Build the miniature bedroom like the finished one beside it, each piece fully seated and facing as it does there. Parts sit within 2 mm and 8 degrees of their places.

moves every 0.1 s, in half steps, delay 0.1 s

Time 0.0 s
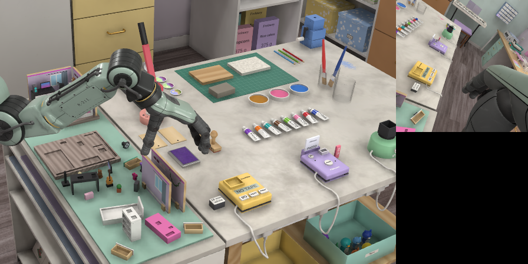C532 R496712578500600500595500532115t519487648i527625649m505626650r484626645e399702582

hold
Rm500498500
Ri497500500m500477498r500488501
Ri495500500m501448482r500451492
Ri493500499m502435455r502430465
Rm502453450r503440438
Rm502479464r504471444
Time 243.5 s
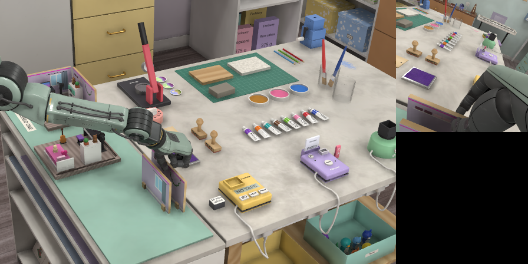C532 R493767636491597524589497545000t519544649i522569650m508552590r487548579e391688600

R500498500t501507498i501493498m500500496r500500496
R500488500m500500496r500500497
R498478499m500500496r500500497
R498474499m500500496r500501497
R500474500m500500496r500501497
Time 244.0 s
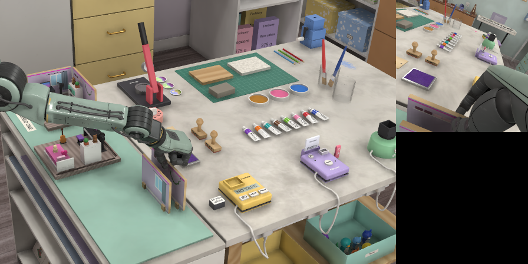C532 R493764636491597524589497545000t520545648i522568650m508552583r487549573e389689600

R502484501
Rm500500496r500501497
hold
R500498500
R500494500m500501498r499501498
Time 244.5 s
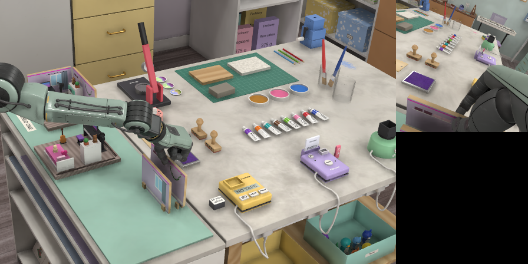C532 R493761636491597524589497545000t520545648i522568650m508552577r487550569e389690600

R498478499
R497456501
R491430504
R481410506
R464408514
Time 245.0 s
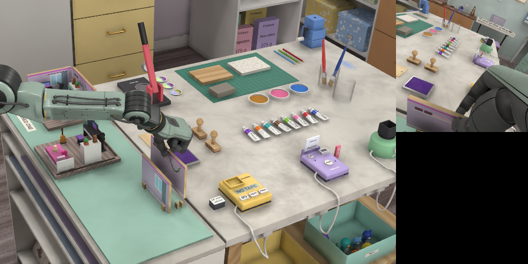C532 R491749637491597524589497545000t520545648i522568650m508553576r486551567e385692600

R447416521
R429438527
R413462535501504503500
R411486536501520503500
R421502532499536502500
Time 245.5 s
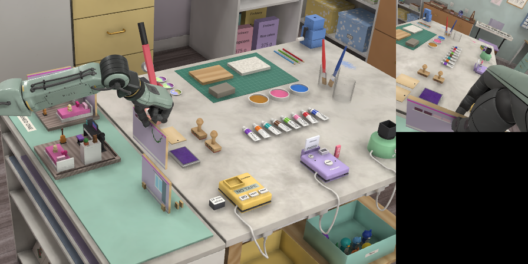C532 R476733642492597524590497543000t520545648i522568650m508553576r486551567e372698602

R431512526498546504500
R442516523498550504500
R447516521499550502500
R453516519499548502500
R454516517500548504500
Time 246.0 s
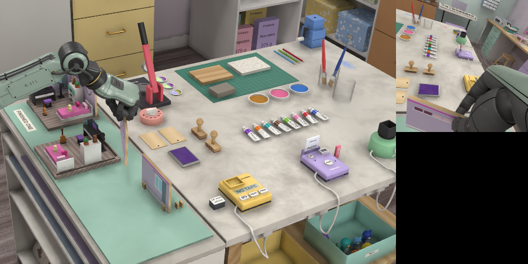C532 R458735649501597525600498502000t520545648i522568650m508553576r486551567e349703602

R455516518500550504500
R455518518499550502500
R454522520499552502500
R453526519500554504500
R454528520500554504500
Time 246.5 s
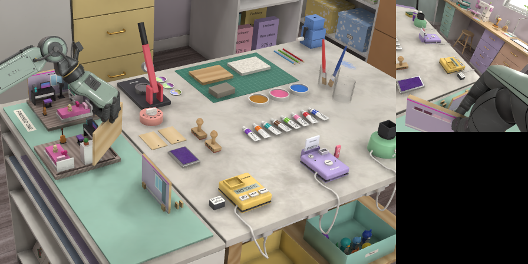C532 R445741654511597521589500455000t520545648i522568650m508553576r486551567e342704602

R454532520500554504500
R454538520500552504500
R458544517502548505500
R466550514502540505500
R477550511500530504500
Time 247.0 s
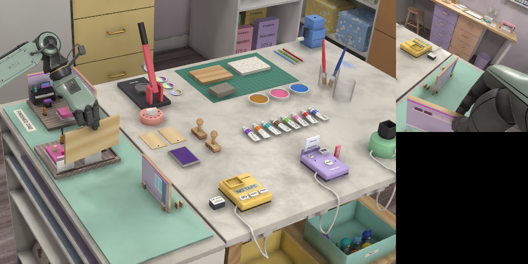C532 R432752659518597515553503416000t520545648i522568650m508553576r486551567e347703610

R486544506501516503500
R492534503
R496520503
R498510504
R498504504
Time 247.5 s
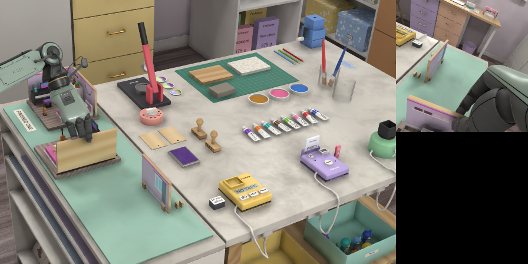C532 R429761661519597513544503410000t520545648i522568650m508553576r486551567e348703612

hold
hold
hold
R498498499499502502500
hold
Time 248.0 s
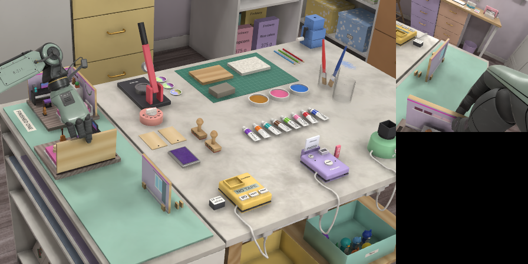C532 R429762661518597513544504410000t520545648i522568650m508553576r486551567e348703612

R500502500
R500504500500502500500
R500504500
R500504500
R502502501
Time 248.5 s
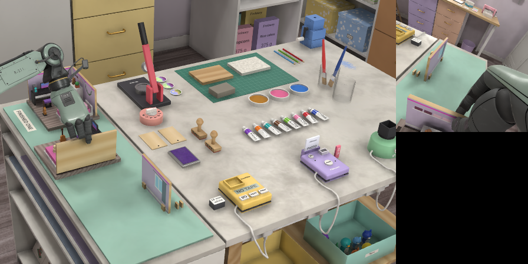C532 R429762661518598512543504410000t520545648i522568650m508553576r486551567e348702613

R501502503498500499500
R495504506494500495500
R489506508492500489500
R487508507494500490500
R489512504496500496500
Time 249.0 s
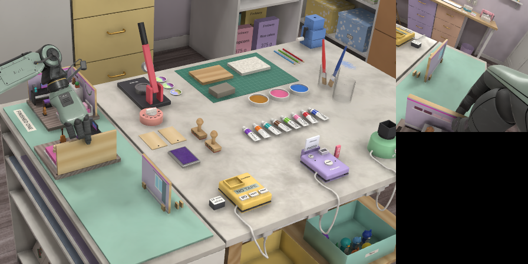C532 R428763662522597509543498410000t520545648i522568650m508553576r486551567e348702614

R495508502
R500504500500500500500
hold
hold
R498496499
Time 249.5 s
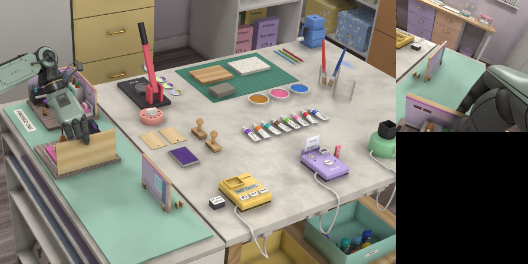C532 R427765663525597507543496410000t520545648i522568650m508553576r486551567e348702614

R501492498501500503500
R506490492509500509500
R512490486514500516500
R508494488510500512500
R503498495
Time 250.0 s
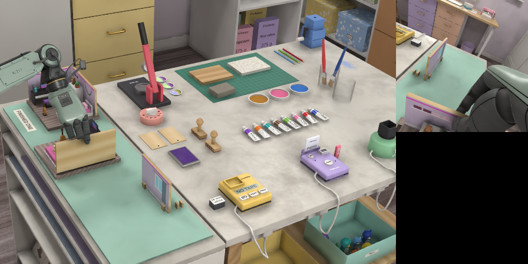C532 R428763662518598513543504410000t520545648i522568650m508553576r486551567e348703613

hold
hold
R499498502501500498500
R499498502502500496500
R498500499
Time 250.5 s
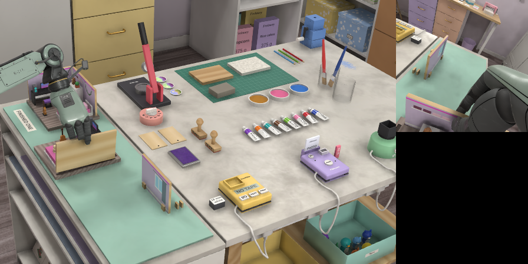C532 R428763661518597514543506410000t520545648i522568650m508553576r486551567e348703612

R498502499
R499504502
R501506503
hold
R502500501499500497500
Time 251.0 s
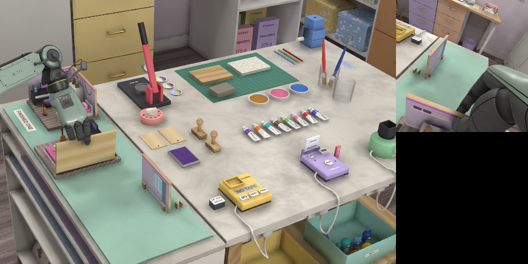C532 R428764662518597514543505410000t520545648i522568650m508553576r486551567e348703612

R496502504495500493500
R489506508492500489500
R489510508494500490500
R493510505496500494500
hold
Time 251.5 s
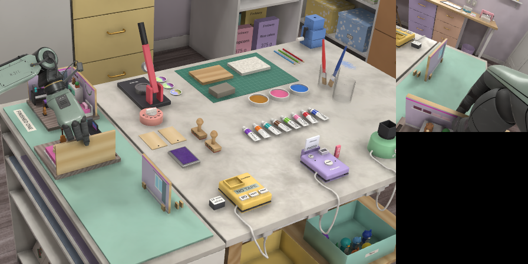C532 R427765663525596510543499410000t520545648i522568650m508553576r486551567e347703613

R498500499
hold
hold
Rt502505499i501495499m500501500
R500500500t500502500i500498500m500501500
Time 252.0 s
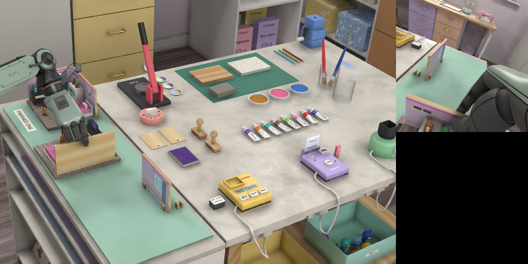C532 R427766663525596510543498410000t520545648i522568650m508553576r486551567e347703613

Rt500499500i500501500m500499500
Rm500499500
Rt500499499i500501499
Rt500499500i500501500
R501500498t500498500i500502500
hold
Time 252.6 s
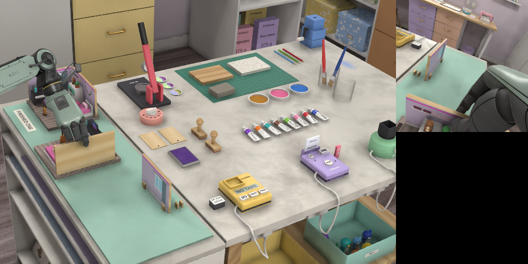C532 R427766663525596509543498410000t520543648i522569650m508553576r486551567e347703613

R500500500t500498500m500499503r500499504
Rm500499508r501497507
Ri500501500m500500506r501498509
Rm500500504r501499507
Rm500500503r500500505
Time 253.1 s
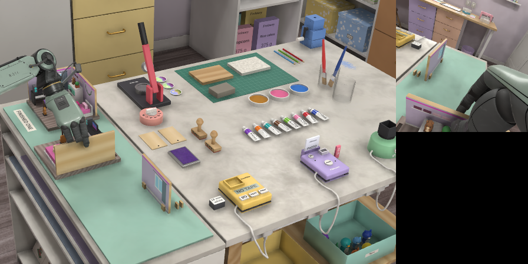C532 R427766663525596510543498410002t520541648i522571650m508552582r487549575e347703613

Ri499500500r500500503
Rm500500503r500500502
Rm500500503
Rr500500501
Rm500500503
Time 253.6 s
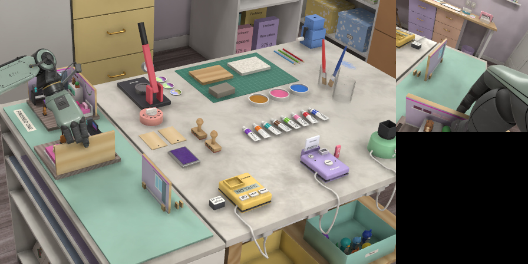C532 R427766663525596510543498410002t520541648i521572650m508552587r487549580e347703613

hold
Rm500501502
hold
R500498500
R500496500
R500492500
R500488500
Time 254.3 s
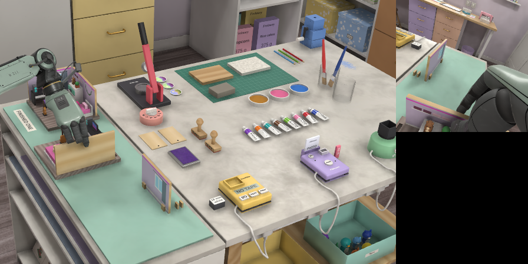C532 R427765663525596510543498410002t520541648i521572650m508553589r487549580e347703613

R500486500
R501486498
R501488498
R500492500
hold
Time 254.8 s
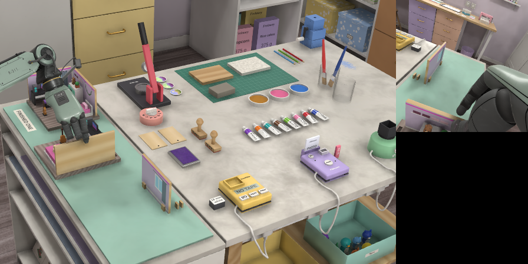C532 R427762663525596510543498410002t520541648i521572650m508553589r487549580e347703612

hold
hold
R509484496497496501500t500496500i500504500
R524470487496492503500
R546474476496476507500
R562486466493460510500
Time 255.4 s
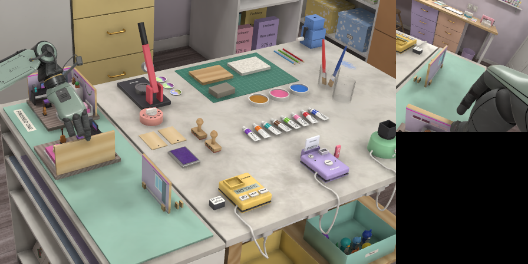C532 R430758661523597509548497412007t520538648i521575650m508553590r487549580e347703611

R567496464490452511500
R564500465488446512500
R561502468484444510500
R557502470483442507500
R556504472484442505500
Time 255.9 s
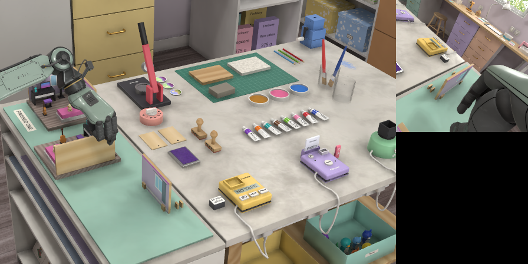C532 R447757651507600505584496446008t520537648i521576650m508553590r487549580e348703607

R554504473483444503500
R551502474483446503500
R551502474482446500500
R550504476483448498500
R548504475484448496500
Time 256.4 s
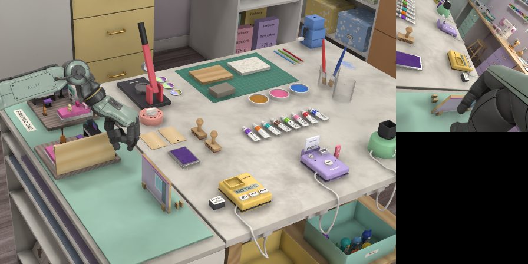C532 R460758644504600492600495491008t520537648i521576650m508553590r487549580e352703606

R552502472485450495500
R553504470485454495500
R555504469487458494500
R555504469489464495500
R547508472493476496500
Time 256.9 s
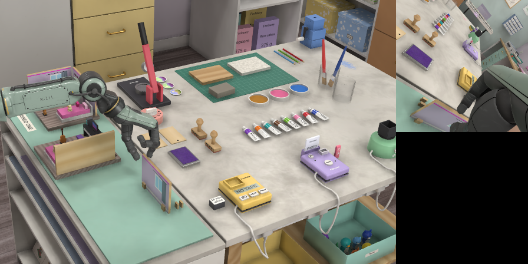C532 R475759636514597482593494537008t520537648i521576650m508553590r487549580e359701605

R535514479
R519512489501498498500
R506504496
R500500500
hold
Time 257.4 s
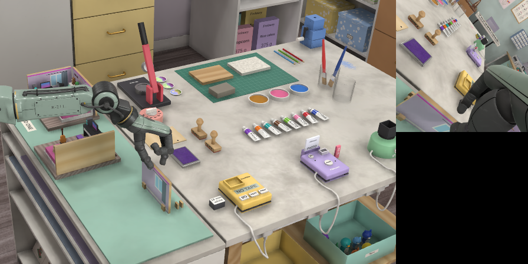C532 R484761631517597480588494547008t520537648i521576650m508553590r487549580e366700604

hold
R502508501
R501520503498500499500
R499526502
R500528500
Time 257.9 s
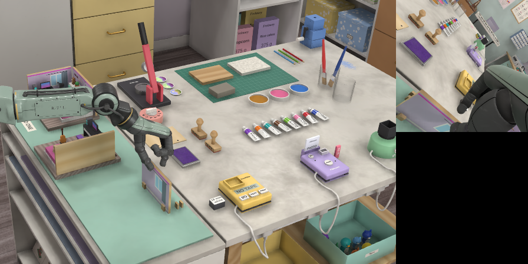C532 R484764632518596480588494547008t520537648i521576650m508553590r487549580e366700605

R500524500
R498520499
R498512499
hold
hold
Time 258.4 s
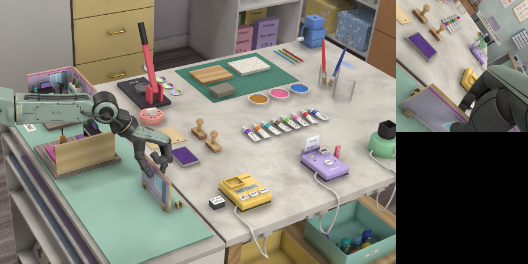C532 R484769631518596480588494547008t520537648i521576650m508553590r487549580e367699605

hold
Rt500504500i500496500
Rt500505500i500495500
Rt500505500i500495500
Rt500504500i501495500
Rt500504500i501495500
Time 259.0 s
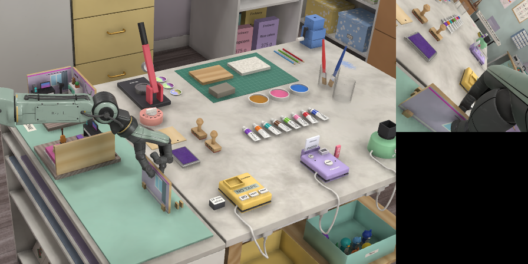C532 R484769631518596480588494547001t520542648i521571650m508553590r487549580e367699605

Rt500504500i501495500
Rt500499500i500497500
Rt500503499i500496499m500500499r500500499
Rt501507498i501492497m500499496r500500496
Rt501508497i501493497
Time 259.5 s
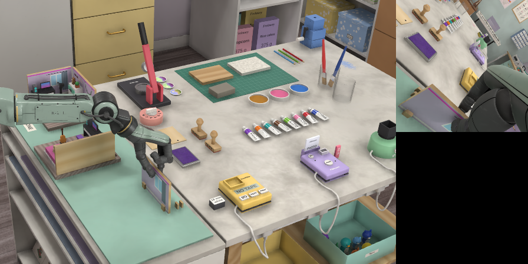C532 R484769631518596480588494547000t520543649i522566650m508553588r487549578e367699605

R500494500t500509497i501493497m500500496r500500496
R500482500m500500496r500500497
R502474501i501492498m500500496r500500497
R500474500t501508498m500500496r500500497
R500480500m500500496r500501497
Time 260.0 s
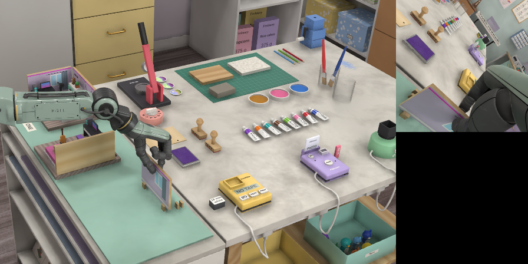C532 R484765631518596480588493547000t519544648i522567650m508552582r487549573e366700605

hold
Rm500500496r500501497
hold
Rm500501498r500501497
R499490506
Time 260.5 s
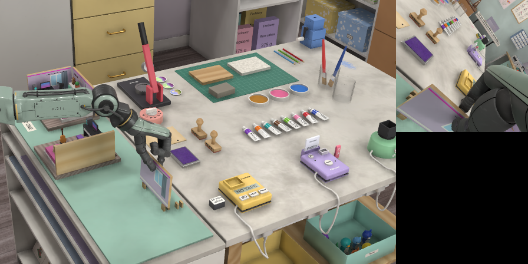C532 R484764631518596480588494547000t519544648i522567651m508553577r487550569e366700605

R500476518
R497472541
R494478571
R487492594499500502500
R480500604
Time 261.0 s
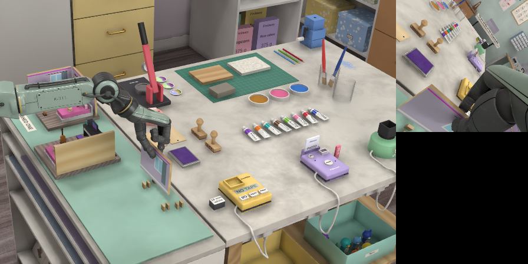C532 R483759643518596480588494547000t519544648i522567651m508553577r487551567e367699607

R471502604497500501500
R461502601
R452502597
R446502591499502502500
R437504587497502501500
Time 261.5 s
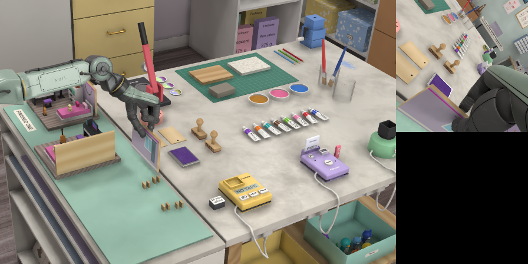C532 R473759671517596478588495547000t519544648i522567651m508553577r487551567e367698617

R430502582
R421504573499500502500
R418502566
R421502557499500502500
R429502545
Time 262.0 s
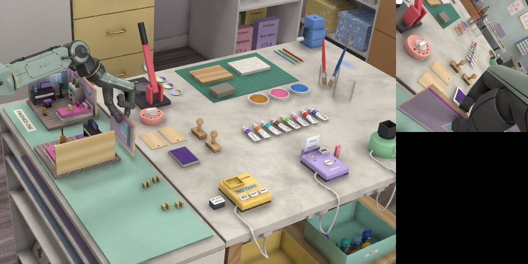C532 R450760693516596476589497546000t519544648i522567651m508553577r487551567e360698624

R445506531
R462514519
R478516509
R491512500
R496506498
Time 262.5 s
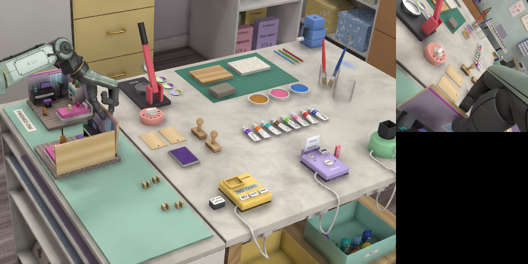C532 R440763698516596476589497546000t519544648i522567651m508553577r487551567e356699625

R498502499
hold
R500500500
hold
hold
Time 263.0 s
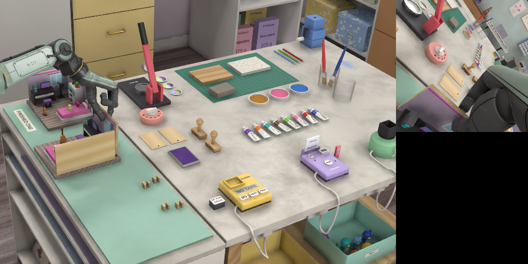C532 R440764698516596476589497546000t519544648i522567651m508553577r487551567e356699625

hold
R502498501498500499500
R502498501496500498500
hold
R500502500
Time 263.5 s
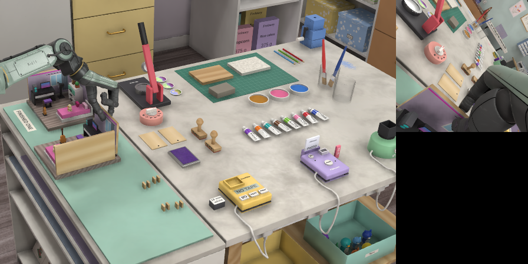C532 R440764698516595474589497546000t519544648i522567651m508553577r487551567e356698625

R500504500
R500504500
R497504501
R497502501503500499500
R494504495507500495500
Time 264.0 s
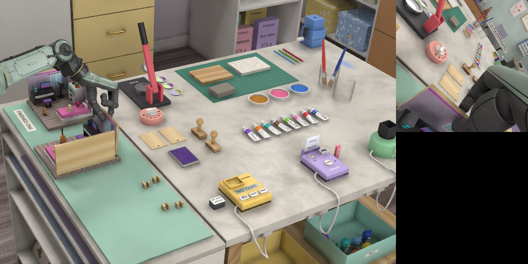C532 R440765698517595474589497546000t519544648i522567651m508553577r487551567e356698626

R493506487511500492500
R493508487510500494500
R494510490506500496500
hold
R501508498
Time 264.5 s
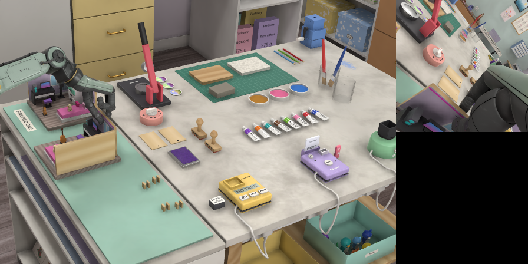C532 R438766697521596482588489546000t519544648i522567651m508553577r487551567e352701620

hold
hold
R499498497
R501492498
R510490507490500506500
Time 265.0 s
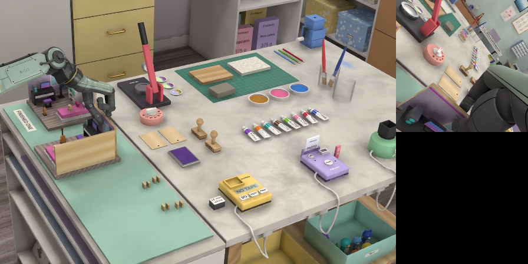C532 R438766696521596481588489546000t519544648i522567651m508553577r487551567e352701620

R513490513483500512500
R510494512488500510500
hold
hold
hold
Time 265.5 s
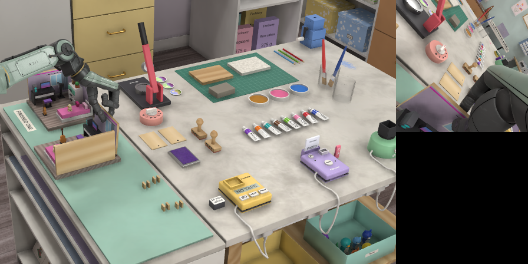C532 R440765698515595474589499546000t519544648i522567651m508553577r487551567e357698626

hold
hold
hold
R499498502t502507498m500501499r499501500
R498500499
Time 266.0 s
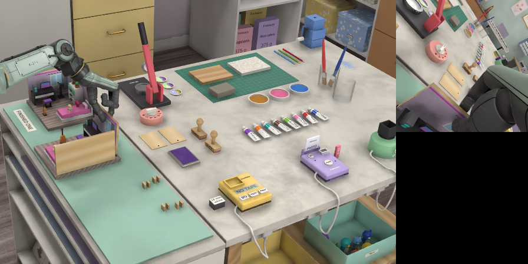C532 R440765698515595474589498546000t519544648i522567651m508554576r487551567e357698626

R498502499
R500504500
R502504501
R499502502
R497502501503500499500
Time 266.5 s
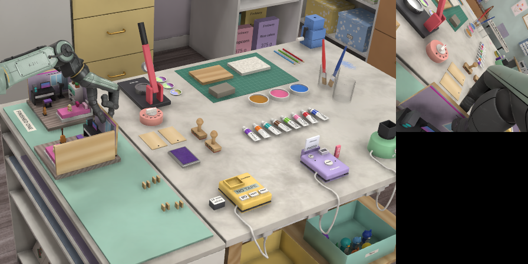C532 R440766698515595474589498546000t520544648i522567651m508554576r486552567e357698626

R496504496507500495500
R492506489511500492500
R492508489510500494500
R494510490506500496500
R499510493
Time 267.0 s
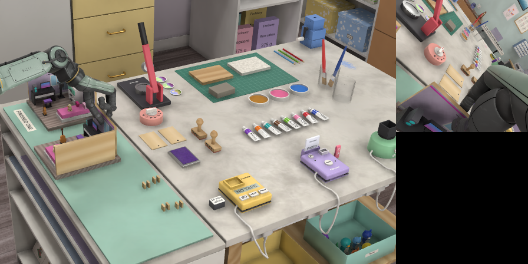C532 R438767697520596481588491546000t520544648i522566651m508554576r486552567e353700621

hold
R500504500500500500500
hold
R499502497
R499498497
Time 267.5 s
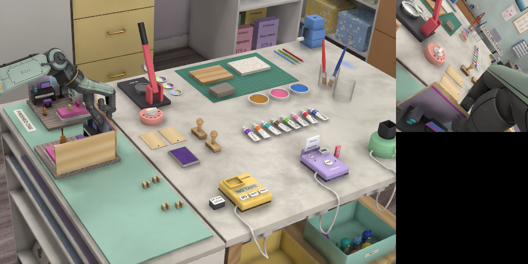C532 R439767696521596482588490546000t520544648i522566651m508554576r486552567e353700620

R502492501497500501500
R507488508487498503500
R511486514479498505500
R507490513485500504500
hold
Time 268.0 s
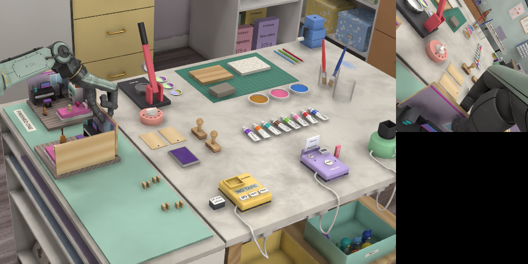C532 R440765698518594472588497547000t520544648i522566651m508554576r486552567e356699625

hold
hold
hold
R501500498501498503500
R501500498503496504500
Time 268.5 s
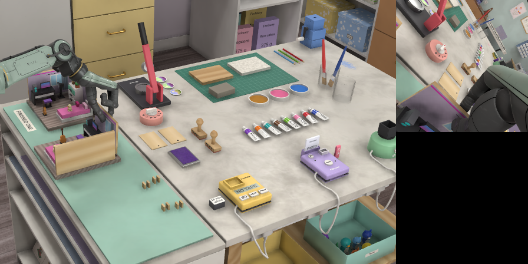C532 R440765698518594472588497547000t520544648i522566651m508554576r486552567e356698626

hold
R499502497
R499504497
R498504499
R499502502502500501500
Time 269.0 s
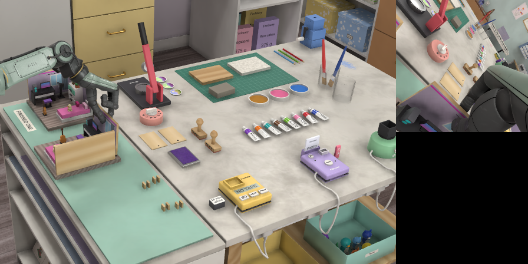C532 R440766697517595473587498548000t520544648i522566651m508554576r486552567e356698625

R499502502503500499500
R496504496507500495500
R491506491511500492500
R492508489510500494500
R496508491507500495500
